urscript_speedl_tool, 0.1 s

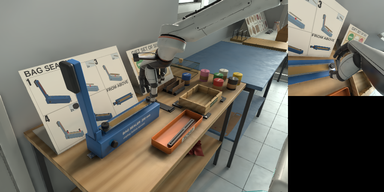R 30 408 756, 0 100 1, -30 -1 95, 60, tips 21 26 176, 33 107 178, 9 107 178, -14 57 94, -30 56 84. Camera 1222, 1 49 87, 100 -2 0

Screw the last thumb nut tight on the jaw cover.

speedl(in_tool([-0.015, -0.060, -0.151, -0.02, 0.01, -0.44]), a=5)
rq_move(142)
set_thumb([0.000, 0.000, 0.000])
set_index([0.000, 0.000, 0.000])
set_middle([0.000, 0.000, 0.000])
set_ring([0.000, 0.000, 0.000])
set_little([0.000, 0.000, 0.000])
